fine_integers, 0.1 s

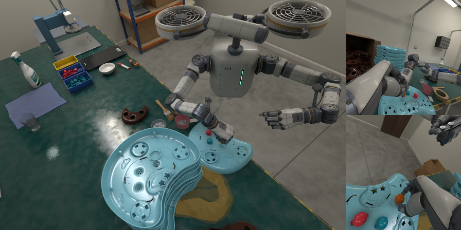R 461 -44 86, -1 0 -100, 8 100 0, 12, tips 15 28 124, 15 66 125, 6 45 63, -10 42 56, -22 42 51. L 429 105 241, -40 -77 -50, -66 62 -42, 0, tips 15 -39 125, 17 -52 125, 6 -44 74, -10 -40 66, -22 -39 59. Camera 1032 -115 904, -64 -18 -74, -15 98 -10
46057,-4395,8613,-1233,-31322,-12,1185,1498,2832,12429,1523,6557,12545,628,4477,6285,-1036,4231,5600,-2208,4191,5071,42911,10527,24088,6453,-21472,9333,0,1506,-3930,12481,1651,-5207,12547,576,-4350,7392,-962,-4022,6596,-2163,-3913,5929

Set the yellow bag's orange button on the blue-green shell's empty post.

46059,-4392,8113,-1232,-31322,-12,0,1612,4082,12150,1641,5367,12237,627,4479,6278,-1057,4250,5590,-2168,4192,5055,43679,11599,23095,7476,-24171,6993,0,1506,-4630,12281,1751,-4507,12347,576,-4350,7292,-969,-4043,6550,-2063,-3913,5829
